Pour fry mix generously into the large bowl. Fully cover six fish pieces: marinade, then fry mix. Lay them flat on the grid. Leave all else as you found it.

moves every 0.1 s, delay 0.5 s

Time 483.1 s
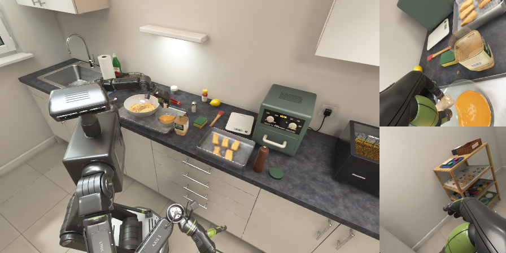C539 R535699325590543511512500401096t515488623i521606624m504606626r487607621l473601604e439695292 L461693540499598521400500499003t515467625i516440625m507457573r490459564l479460558e361654536

hold
hold
L502511499
L505524498
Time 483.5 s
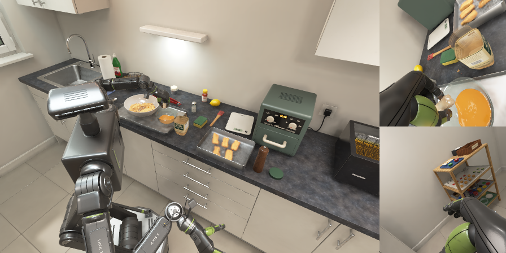C539 R534699326590542511512500401096t515488623i521606624m504606626r487607621l473601604e438695292 L459694541500598521400500499003t515467625i516440625m507457573r490459564l479460558e361654536

L505535498
L503541499
L501539499
L500532500
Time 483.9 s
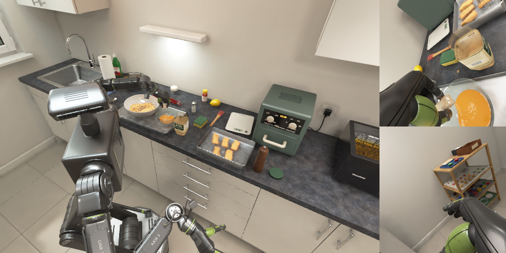C539 R534699326590542511512500401096t515488623i521606624m504606626r487607621l473601604e438695292 L460694541500598521400500499003t515467625i516440625m507457573r490459564l479460558e361654536

L499524500
L500517499
L500508499e502504501
hold
